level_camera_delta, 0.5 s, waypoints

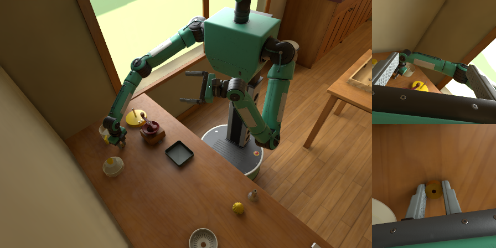R -487 1110 812, -1 100 1, 47 0 88, 26. L -50 605 728, -96 7 27, 22 -41 88, 110. Base. Camera 1126, -6 76 65, 100 8 0

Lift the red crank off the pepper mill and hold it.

R501498500500502500522 L499500500 B500499500
